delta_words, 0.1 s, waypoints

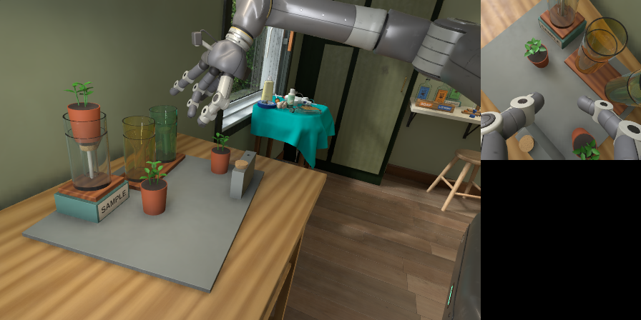R -76 206 688, -41 88 -25, -48 2 88, 45, tips 0 -35 176, 30 125 157, 0 33 178, -30 122 159. Camera 413, 4 42 91, 99 -10 0

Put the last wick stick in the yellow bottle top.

R right 24 down 14 away 1 tipnear 2 ccw 15 close 1t500500500i500500500m500500500r500503497
